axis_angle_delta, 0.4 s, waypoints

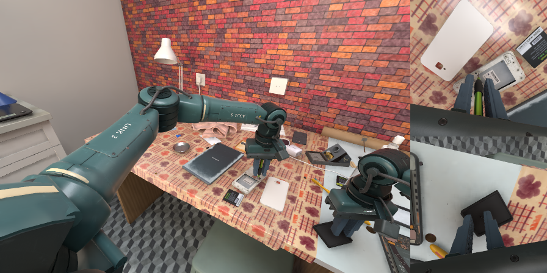R 509 -90 30, -1 -1 -100, -47 88 -1, 18. L 567 150 59, 1 0 -100, -54 84 -1, 18. Base. Head 35 30. Camera 103 52 455, 71 49 -51, 57 -82 0

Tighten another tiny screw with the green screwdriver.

right position: 0.2 0.2 -0.1; rotation: 0.00 -0.02 -1.00 18.2
left position: 0.0 0.1 -0.4; rotation: -0.01 0.01 1.00 52.6; gripper: 2.6
base: 0.0 0.0 0.0
